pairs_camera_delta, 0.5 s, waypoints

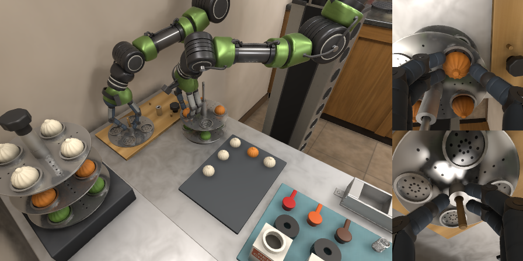R -236 -20 799, 15 80 58, 94 -29 16, 18, tips 0 -18 146, 12 17 147, -12 17 147. L -28 -71 757, 3 72 70, -62 -53 57, 28, tips 0 23 146, 12 -22 147, -12 -22 147. Base. Camera 575, -3 -72 -70

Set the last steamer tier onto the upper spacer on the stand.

R: position x=+0 y=+3 z=+3 rotation rx=+0.5 ry=+0.1 rz=-0.1 grip=-18 thumb thumb_x=+0 thumb_y=+16 thumb_z=-7 index index_x=+0 index_y=-12 index_z=-5 middle middle_x=+0 middle_y=-13 middle_z=-5 | L: position x=+30 y=-13 z=-37 rotation rx=-0.3 ry=-6.2 rz=-6.1 grip=+19 thumb thumb_x=+0 thumb_y=+9 thumb_z=+0 index index_x=+0 index_y=-9 index_z=+0 middle middle_x=+0 middle_y=-9 middle_z=+0 | base forward=+0 left=+0 turn_left=+0.0
